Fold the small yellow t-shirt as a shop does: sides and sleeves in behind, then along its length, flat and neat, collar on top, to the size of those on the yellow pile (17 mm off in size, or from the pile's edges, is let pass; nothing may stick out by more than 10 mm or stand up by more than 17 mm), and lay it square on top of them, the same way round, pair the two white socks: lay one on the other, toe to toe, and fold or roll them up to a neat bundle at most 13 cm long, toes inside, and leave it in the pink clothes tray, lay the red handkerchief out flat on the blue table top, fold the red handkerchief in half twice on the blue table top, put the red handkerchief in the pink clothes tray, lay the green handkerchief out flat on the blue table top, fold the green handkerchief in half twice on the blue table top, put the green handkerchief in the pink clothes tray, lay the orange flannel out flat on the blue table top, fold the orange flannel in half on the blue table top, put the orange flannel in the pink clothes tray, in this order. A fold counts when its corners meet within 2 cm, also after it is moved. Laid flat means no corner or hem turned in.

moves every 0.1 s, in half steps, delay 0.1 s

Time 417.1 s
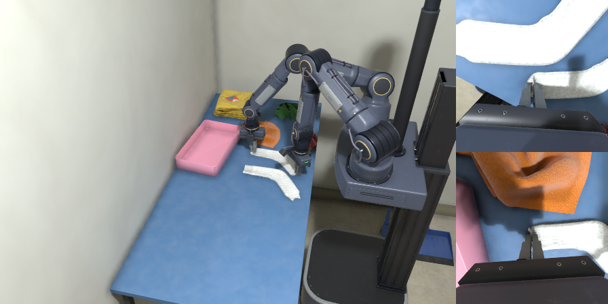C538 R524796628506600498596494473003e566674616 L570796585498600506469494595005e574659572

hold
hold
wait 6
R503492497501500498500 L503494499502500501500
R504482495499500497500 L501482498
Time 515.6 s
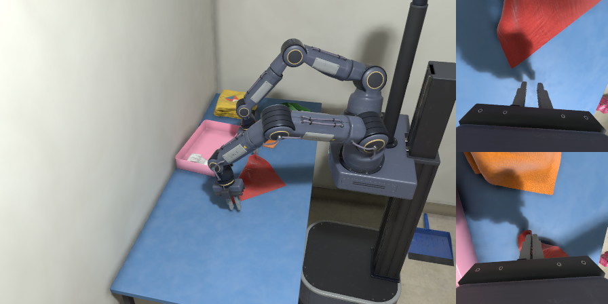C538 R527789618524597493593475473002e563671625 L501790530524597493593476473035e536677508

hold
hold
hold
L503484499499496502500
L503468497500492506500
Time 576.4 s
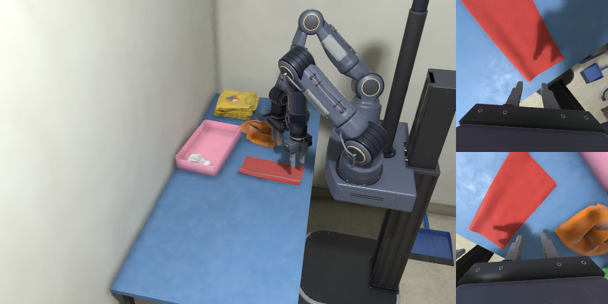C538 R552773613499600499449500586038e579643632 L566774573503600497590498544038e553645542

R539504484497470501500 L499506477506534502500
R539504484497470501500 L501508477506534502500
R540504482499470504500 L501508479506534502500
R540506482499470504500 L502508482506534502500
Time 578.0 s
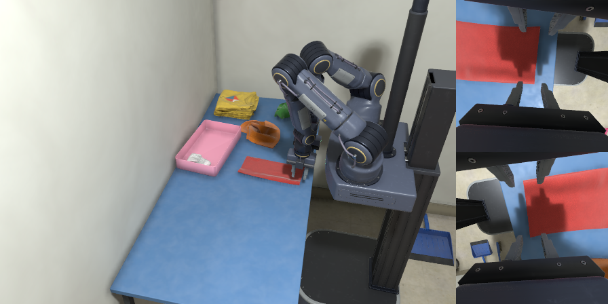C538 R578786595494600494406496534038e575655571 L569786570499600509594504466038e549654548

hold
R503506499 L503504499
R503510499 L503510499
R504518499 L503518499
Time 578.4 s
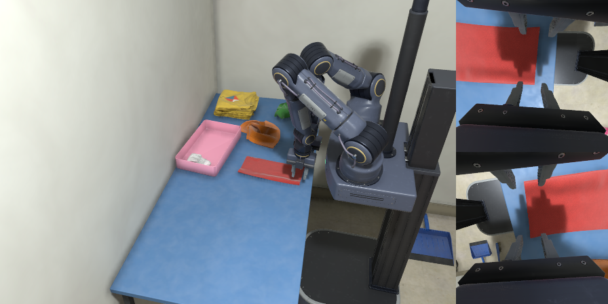C538 R578787595494600494406496534038e574656571 L569787569499600509594503466038e548655548

R504522499 L503522499
R504524499 L504524499
R503524499 L502524501
R503518499 L502518501
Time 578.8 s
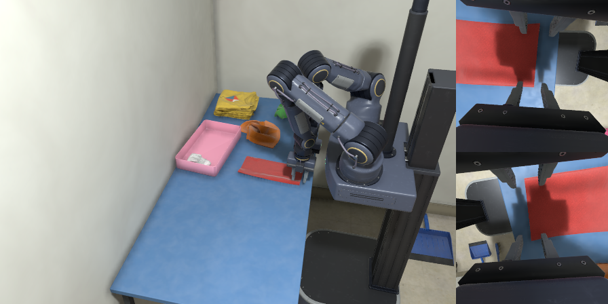C538 R579792595494600494406496534038e572663567 L569791569499600509594503466038e543662548

R502514501 L503514499
hold
hold
hold
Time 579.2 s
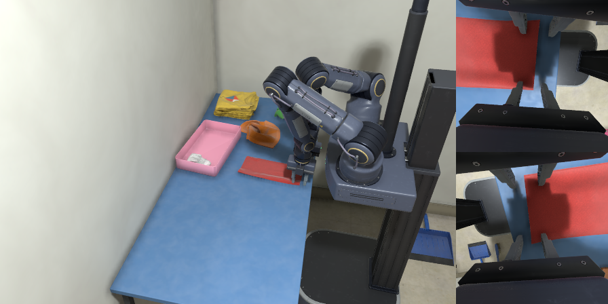C538 R579794595494600494406496534038e571665566 L569794569499600509594503466038e542665548

hold
hold
hold
R502500501
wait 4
R502500501 L502502501
R502502501 L502504501
R500504500 L500504500
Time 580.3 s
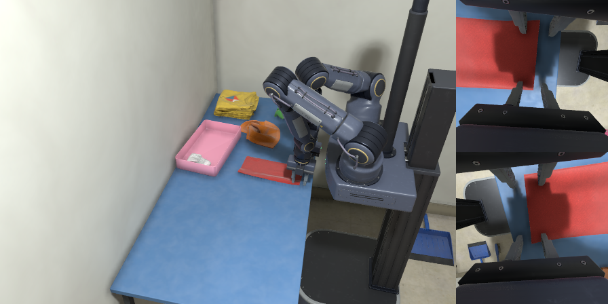C538 R579794595494600494406496534038e571666566 L569794569499600509594504466038e541665548

L500504500
R503502499
R503502499 L503502499
R502504501 L503504499
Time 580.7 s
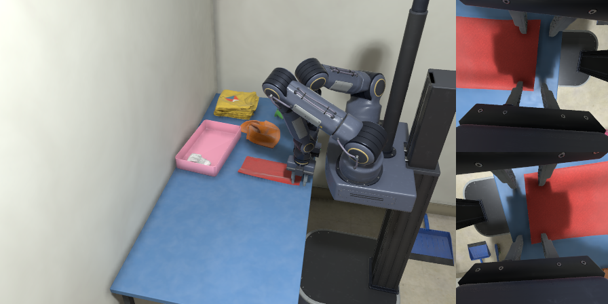C538 R579795595494600494406496534038e571667566 L569795569499600509594504466038e541666548

R500504500 L502504501
L502504501
hold
hold
R502502501500498500497 L501504503502500501497
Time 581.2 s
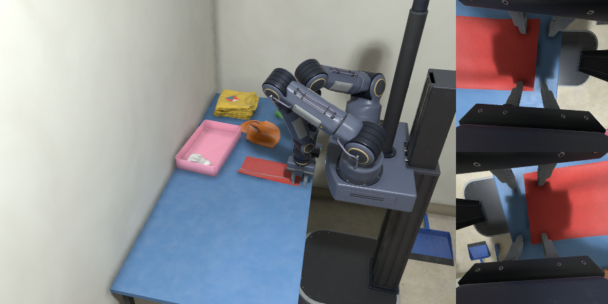C538 R579796595494600494406496534038e570667566 L569796569500600508594503466037e541666548

R500502500 L499504502
R499502502500500500494 L499502502501500503494
R497502501 L495502503
R497502501501500503497 L495502503501500503496
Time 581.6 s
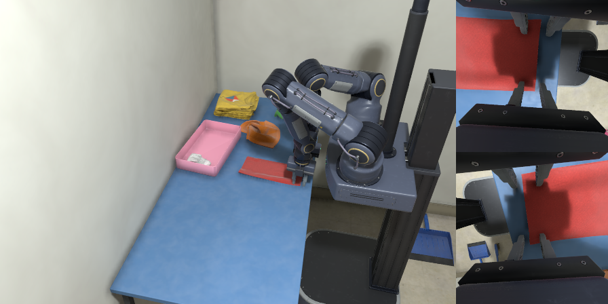C538 R578796595494600494406496534032e570667566 L569796569499600509594504466032e541666548

R497502501 L494502504
R497502501499500502496 L494502504501498503496
R497502503 L492502504
R497502503499500502497 L494502504501500503497
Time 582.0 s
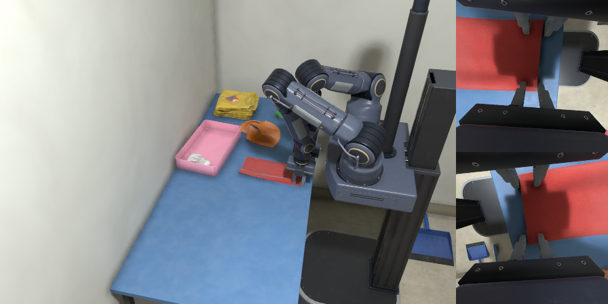C538 R578796595493600494406495534025e570667566 L569796569499600509594504467025e541666548

R496502501 L492502504
R497502501502500501497 L494502504501500503496
R496502501 L492502504
R497502501501500503497 L494502504501500503497
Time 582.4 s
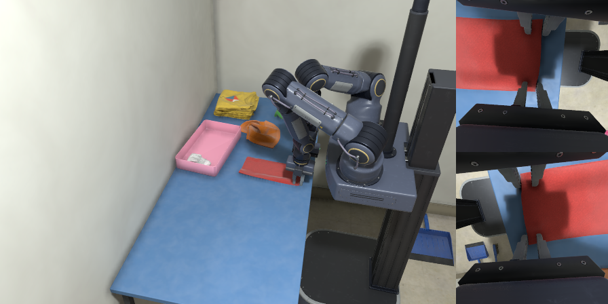C538 R577796596492600495406494534019e571667566 L568796570498600509594505466019e541666548

R497502501
R499502502499500502496 L497502503501500503496
R497502501 L495502503
R497502501500500500493 L496502501501500503494
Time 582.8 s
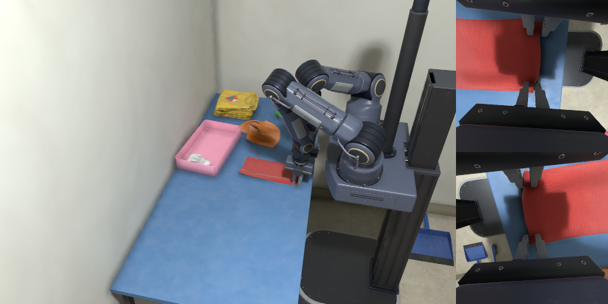C538 R576796596491599495406493534013e571667565 L567796570497599510594506466012e541666548

R496502501501500503493 L496502501501500503494
R497502501
L500502500
hold
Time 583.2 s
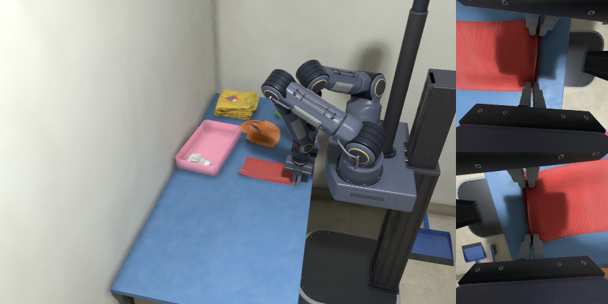C538 R576795596490599496406492534005e571667564 L566795571496599510594507466004e540667547

R500502500
L500502500
hold
R502502501500500500495
hold
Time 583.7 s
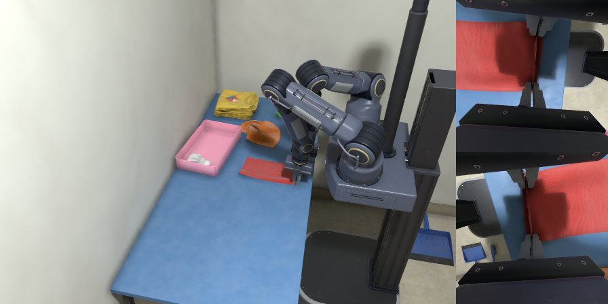C538 R575795596490599495406492534003e571668565 L566795571496599510594507466004e540667547

R502496501 L500498500
R500488500 L500490500
R497476503499500497500 L497476501500498500495
R492464504 L493462502
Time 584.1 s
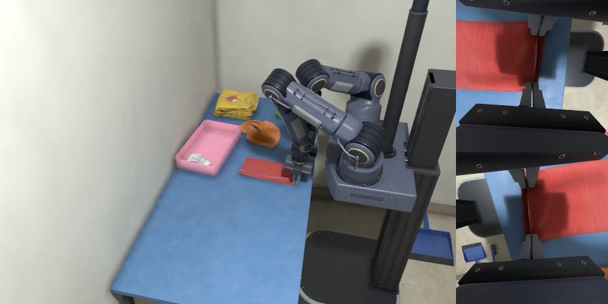C538 R575794596490599495406492534002e571664567 L566794571496599510594507467003e542664547

R490458505499498497500 L489458501498500499500
R488460504498498493500 L487460502496502494500
R486462504497500491500 L481462506e554442516
R482470509496502492500 L479468512499500496500e516468484
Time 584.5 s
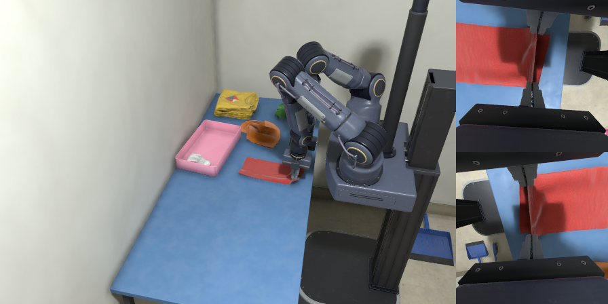C538 R572786597494600494406497533002e572650585 L563786571498600509594504466001e552651549

R477478507497500495500e496466663 L480476508498498493500e478492452
R475478506498500493500e502486701 L478478508497500491500e456508430
R469472511498500493500e517506706 L474476508497500491500e448518417
R466470514497500491500e525520675 L467472510497500491500e452522418
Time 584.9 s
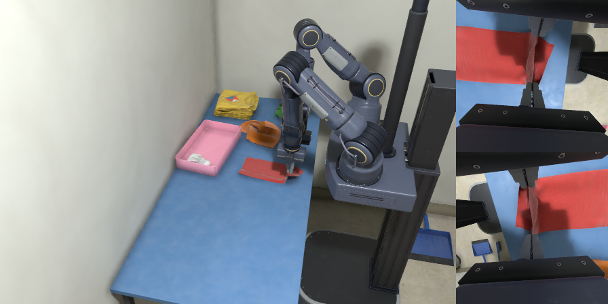C538 R567780598499600492406502534002e574645623 L558780573503600507594499467001e545651536

R463474515497500491500 L463474511496502488500e460524432
R462476513496500488500 L460476512496502488500e467526447
R460482512496500488500 L458482511497500491500
R456486512496502488500 L456484512497500491500
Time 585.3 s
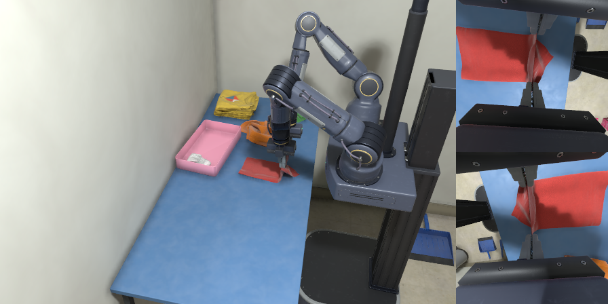C538 R559775602506599489406510533002e578650643 L549775576511599504594491467001e538656525

R455488514497502491500 L456488512498500489500
R458490513497500491500 L456490512497500491500
R455494514497500491500 L453494514497500491500
R455500514497500491500 L455498514497500491500
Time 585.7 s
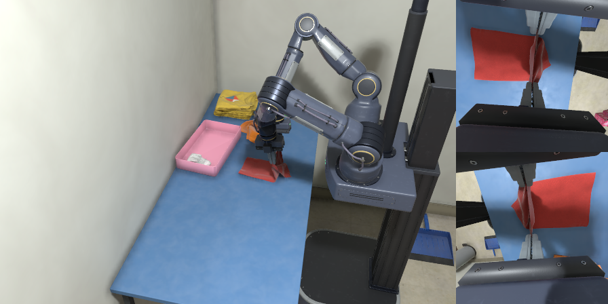C538 R549772605514598487407518534002e577656649 L540772579519598502593483467001e534662521

R453502514497500491500 L453502514497502491500
R455504514497500491500 L453504514497500491500
R457508515497500491500 L455508514497500491500
R455510514497500491500 L455510514497500491500
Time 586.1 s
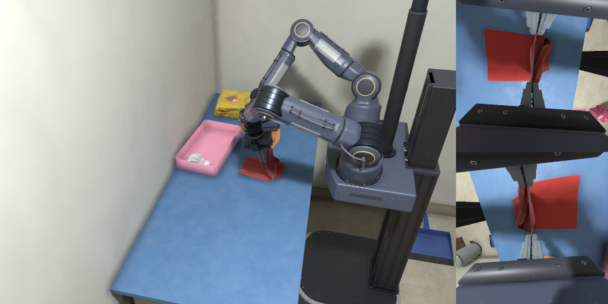C538 R539773608521596484409525533002e573664650 L529773583526597500591475467001e531670523

R458514513497500491500 L458514513494500492500
R459520514497502491500 L458518513494500492500
R461524514495502490500 L460524512495500490500
R465526511495500490500 L465526511498500489500
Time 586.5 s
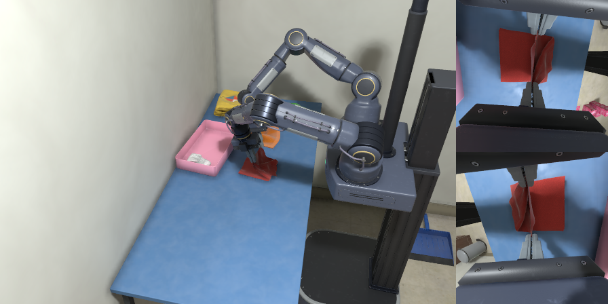C538 R529777611528594481412533533002e568674649 L520777586533594496589468468001e528681529

R467530510497500491500 L468528508497500491500
R474530508499500491500 L472528507497500491500
R484524505499500491500 L482526504498500493500
R491516503 L489518502497500495500
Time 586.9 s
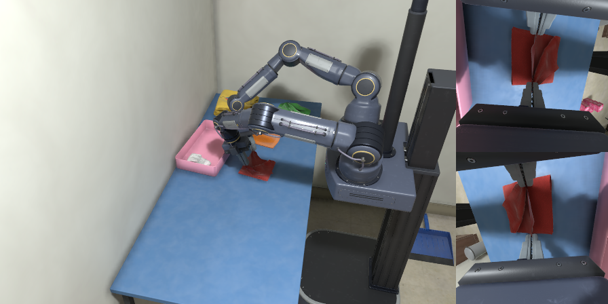C538 R523783613535591478414541532002e563685646 L513783588541591494586460469001e528692535

R496508501499500497500 L496508501
hold
hold
hold
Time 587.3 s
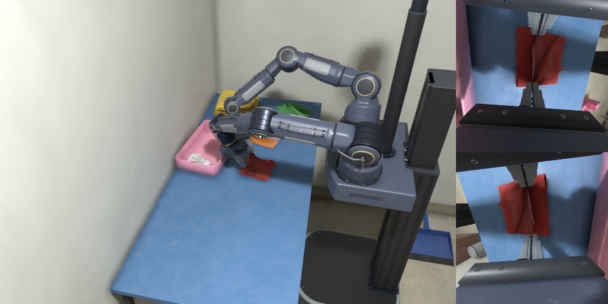C538 R522785614537590478415543531002e562687646 L512785588542591493586458469001e528694536

R498502499 L499502497
R496506501 L496506499
R496512501 L496512499
R496516501501500498500 L496516499499502497500
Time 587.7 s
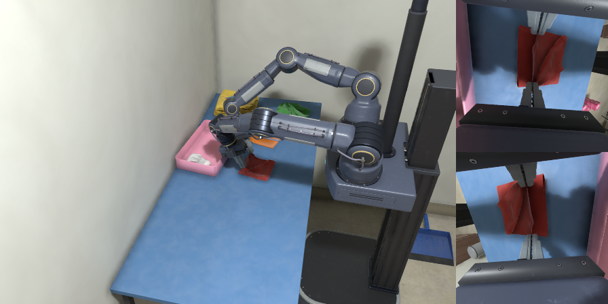C538 R521787614537590477415543531002e561689645 L511786588542591493586458469001e528696537

R496518501 L496518499
R498520499 L498518499
R503518499 L501518498
R504516499 L503518499
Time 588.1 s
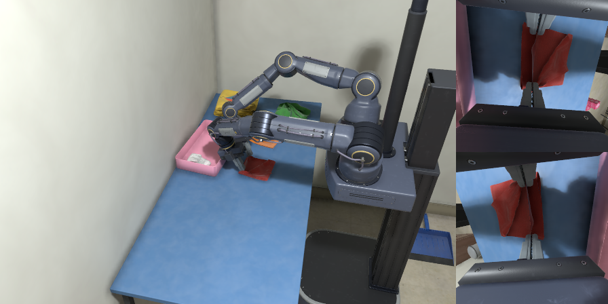C538 R520791614538590478416543531002e560693644 L510791588543590492585457469001e529700539

R504514499 L505514497
R504510499 L505508497
L503504497
R503500499
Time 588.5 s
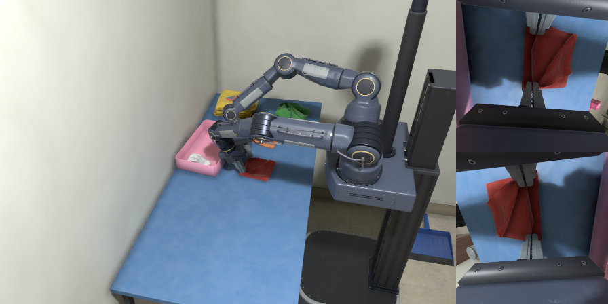C538 R520793614538590478415543532002e560694644 L511793588543590493585457469001e529702539

hold
R503498499499500497500
hold
R503498499500500500500
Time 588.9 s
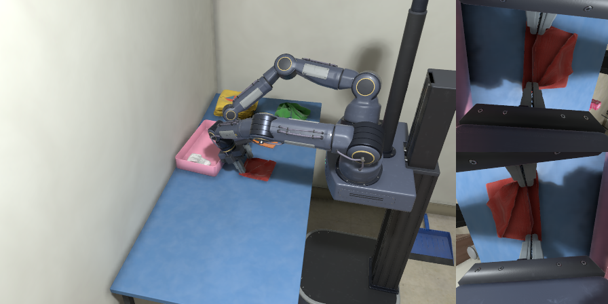C538 R520793614538589477416544531002e560695643 L510793588543590493585457469001e529702539

hold
hold
R497498501503500505510 L498498499501500503510
R495498503503500509521 L495496503503500509521
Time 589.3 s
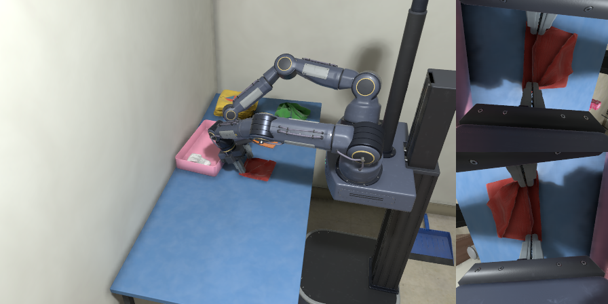C538 R520793614537590478415543532002e560694644 L510793588542590493585458469001e529702539

R492496504505500516500 L491496503507500517500
R488496504508500522527 L489496502509500522526
R484496505510500527500 L484496505510500527500
R479498506511500529517 L479498506509500528507e496470480
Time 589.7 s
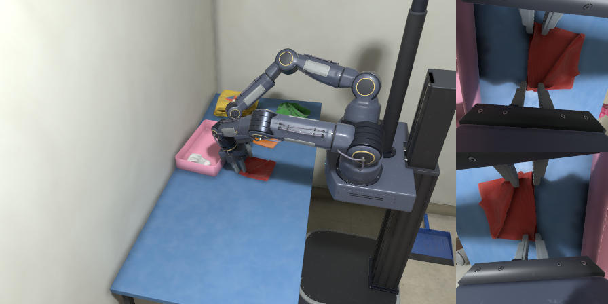C538 R517793615523596483410528534028e562688645 L507793589528596498590473467027e528694535

R476496509510500527500 L476496509510500527500
R476494509509500522500 L478494509509500522500
R483488507507500517500 L483488507506500519500
R493484502504500512504 L493484502504500512504
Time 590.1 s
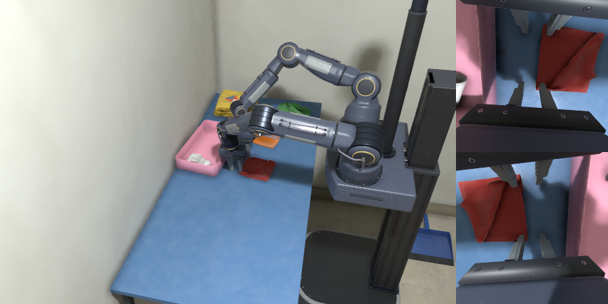C538 R512792617507599489407510535031e563681645 L503792591511599504593491465031e528688532

R500478500502500507500e508484507 L498478499502500507500
R503476499501500504500 L503476497501498504500
R504476499501500503500 L505476497501500503500
R505476497501500503500 L505476497501500503500
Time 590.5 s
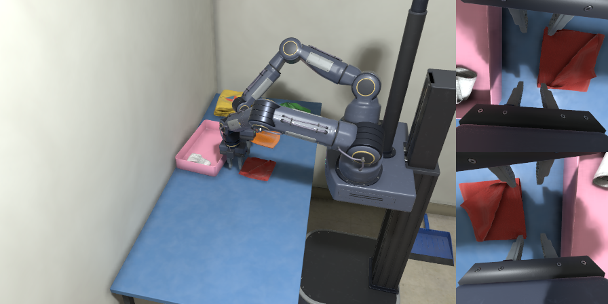C538 R512788617503599490406506535035e565677646 L502787591507600506594495466035e528683531

R505478497501500503500 L505478497501500503500
R507480498501500503500 L508480496
R509480499 L508480494
R511478498501500503500 L510478495501500503500
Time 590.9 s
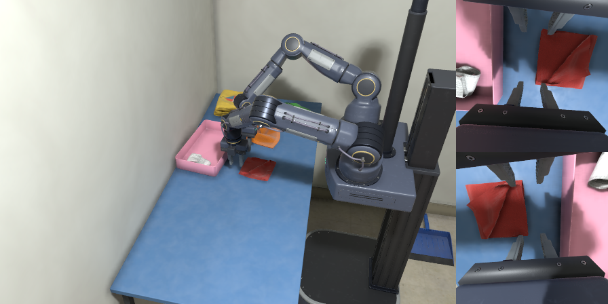C538 R514783617501600491406504535035e566673646 L504782590506600506594497466035e529679530

R513478498 L511478493
R515480499 L511480491
R515482499499500502500 L512482489
R515482499 L514482490501500503500
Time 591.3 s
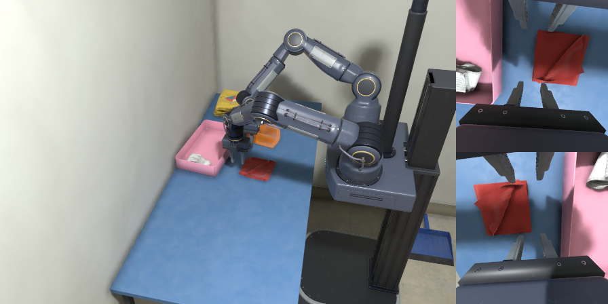C538 R516779617500600491406503535035e569668647 L506779589505600507594498466035e530674527

R517482499 L513482487
R519482500501500503500 L515482488
R522482499 L515482486
R522482499 L517484487499500502500
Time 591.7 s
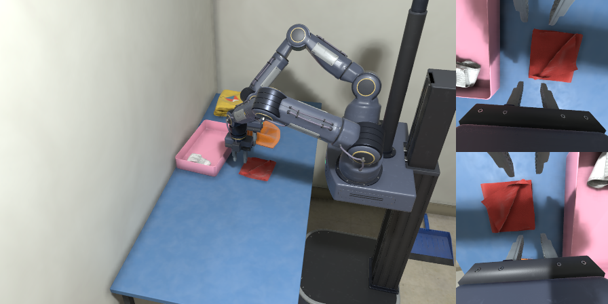C538 R520776617498600492406501535035e572663647 L508775586504600507594499466035e531669525

R519484500 L515486486501500503500
R519488500501500503500 L515488488
R517490499 L512490489
R513492500 L511492493
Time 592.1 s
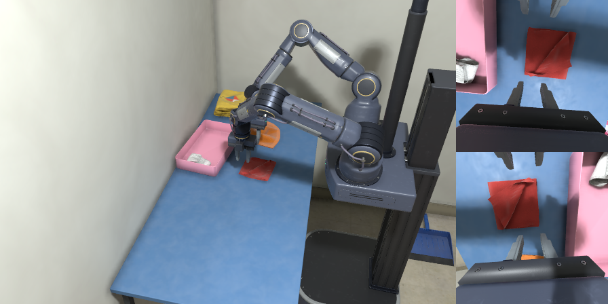C538 R523773617497600492406500535035e574659648 L511773584503600508594500466035e532666522

R506496500 L506494496
hold
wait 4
L504500499
hold
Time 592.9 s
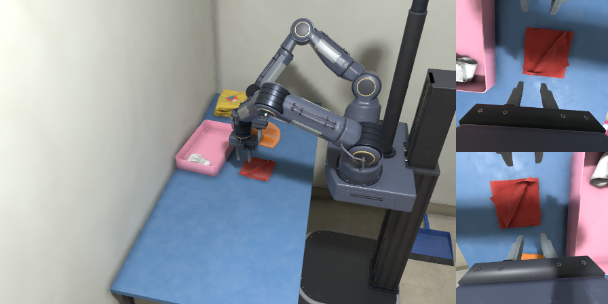C538 R524773617497600492406500535035e575659648 L512772584503600508594500466035e533665522

hold
hold
R506498496500506500500 L499496489499500502500
R509498492500512500500 L499494478499498502500
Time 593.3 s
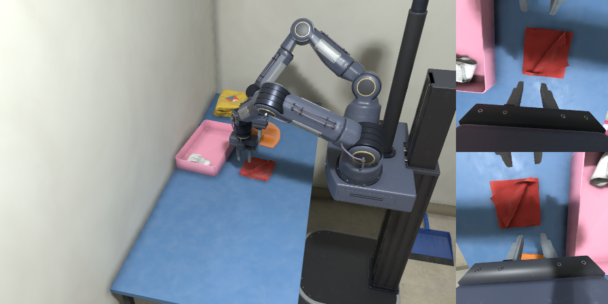C538 R524773617497600492407500536035e575659647 L512772583502600507594500466035e533664522

R513498485503520499500 L497490465
R517498482503526499500 L496488454498496499500
R518498479503530499500 L496488448498494499500
R518498479503532499500 L496490448497494501503
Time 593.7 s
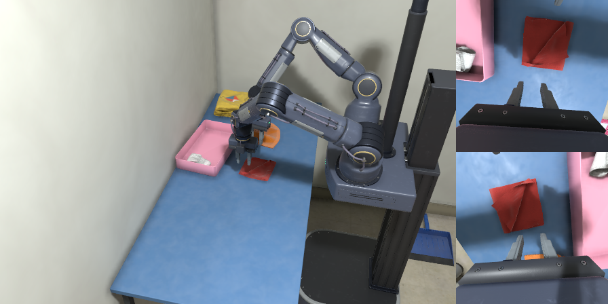C538 R527773613497600494415500552035e574655643 L511770574502600507595500469035e534661516

R518498477503534499500 L494490447497496501500
R518498477501534498500 L493492451497496501500
R517498476501534498500 L494492456499494502500
R516500478503532499500 L494496460
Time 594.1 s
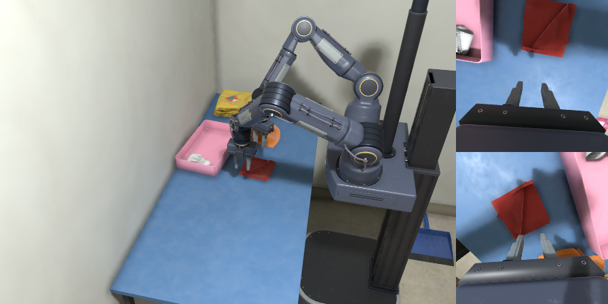C538 R530773608497600496431501572035e573652636 L509769564501600506596501472038e536658509

R517500476503532499500 L493496459498498499500
R515500473501532498500 L493498459496498499500
R513500473501534498500 L492498461
R513502473501534498500 L490500461497500501500
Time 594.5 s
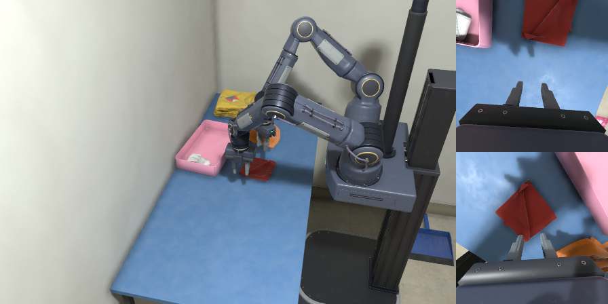C538 R533773603498600498450500587035e572650628 L507769556501600504596500473038e537657504

R513504473501534498500 L490500461
R513504473501534498500 L491498463497500501500
R511504472501532498500 L493498466497500501500
R511506472501532498500e491502472 L494498468497500501500
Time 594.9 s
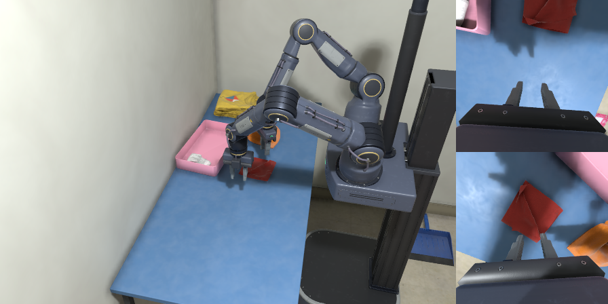C538 R535774597499600499473500596035e571648620 L505769548500600503596501473038e538656500

R511508474501534498500 L494498473497500501500e500504481
R511510474500534500500 L497498478
R511512474500534500500 L498500480497500501500
R510512476501532498500 L498498487
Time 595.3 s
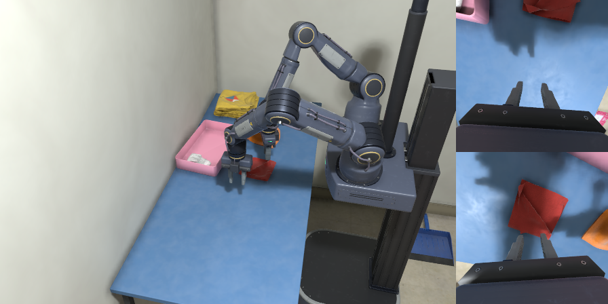C538 R537776591499600500498500600035e569649613 L503769542500600501596501473038e538656497

R511516479501534498500
R511522480500534500500 L501498498498500499500
R512534483500530500500
R511540485500528500500
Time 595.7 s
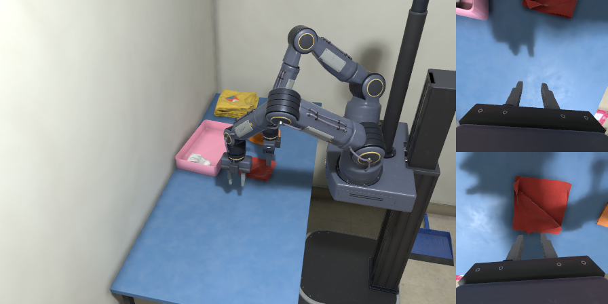C538 R539782587500600500522500598035e567652605 L503769542500600500596500473038e538656497

R510536489500522500500
R506524494499516502500
R503512497
R503504499500502500500
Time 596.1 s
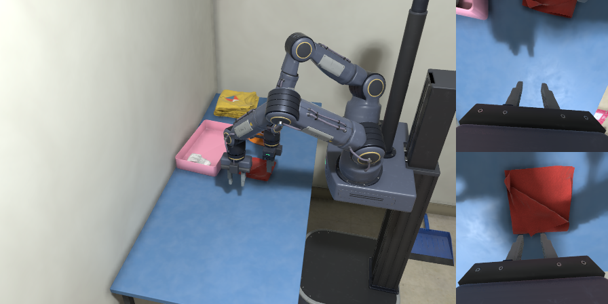C538 R540787585500600500534500594035e565656600 L503769542500600500596500473038e538656497

hold
hold
R502502501
R503506499
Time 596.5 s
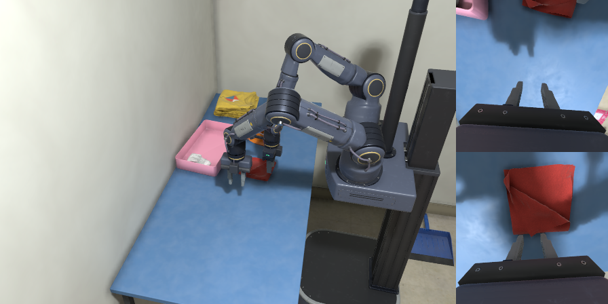C538 R540788585500600500534499594035e565656600 L503769542500600500596500473038e538656497

R504514499
R504518499
R502520501
R502520501
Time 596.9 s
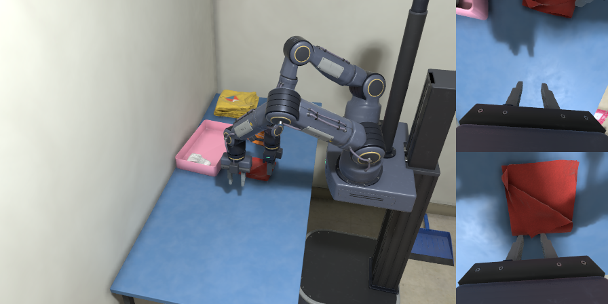C538 R540791585500600500534499594035e563659599 L503769542500600500596500473038e538656497

R502518501
R502510501
R502504501
hold
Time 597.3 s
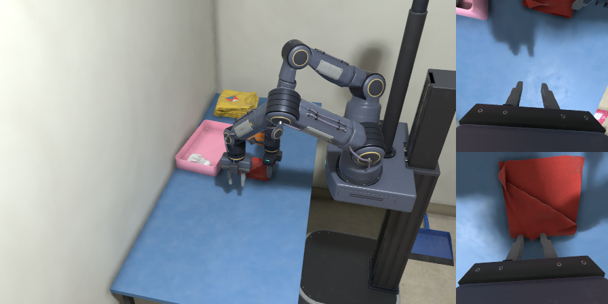C538 R541794585500600500534499594035e562661598 L503769542500600500596500473038e538656497

hold
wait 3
R502500501498500499495
hold
hold
